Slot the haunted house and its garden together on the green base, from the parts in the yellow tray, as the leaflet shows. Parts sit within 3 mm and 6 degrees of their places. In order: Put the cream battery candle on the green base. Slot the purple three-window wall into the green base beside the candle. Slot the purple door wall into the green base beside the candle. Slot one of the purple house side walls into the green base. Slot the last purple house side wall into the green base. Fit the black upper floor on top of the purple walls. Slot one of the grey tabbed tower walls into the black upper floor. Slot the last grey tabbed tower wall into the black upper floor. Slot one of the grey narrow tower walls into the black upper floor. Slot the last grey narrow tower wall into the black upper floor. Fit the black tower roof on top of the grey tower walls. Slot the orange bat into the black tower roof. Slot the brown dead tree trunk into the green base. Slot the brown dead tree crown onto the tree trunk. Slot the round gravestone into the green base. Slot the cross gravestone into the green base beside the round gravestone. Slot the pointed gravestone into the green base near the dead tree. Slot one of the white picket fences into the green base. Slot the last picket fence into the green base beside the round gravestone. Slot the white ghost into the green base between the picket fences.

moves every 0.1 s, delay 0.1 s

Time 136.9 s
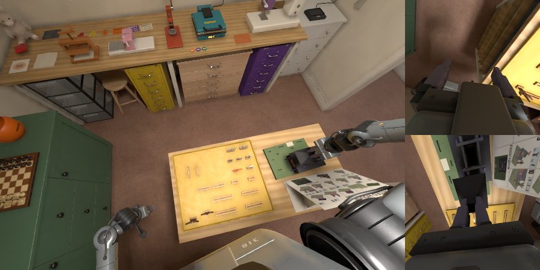C569 R646695297500600500526500404017e634552276 L419727224500600500589500545093e434642147 E477569

R549508505
R536515503
R521518501
R509515500
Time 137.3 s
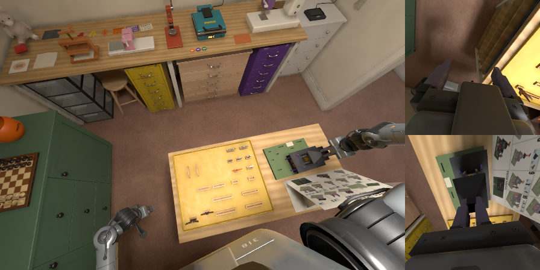C569 R661699299500600500527500404017e637559273 L419727224500600500589500545093e434642147 E477569

R503508501
hold
hold
hold
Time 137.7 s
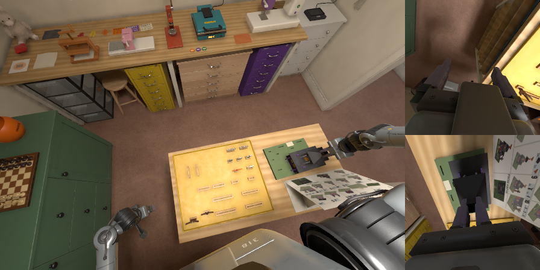C569 R663702299501600500526500404017e639565271 L419727224500600500589500545093e434642147 E477569

R499501499
R499503499
R499504499500499501500
R500505500
R501505500
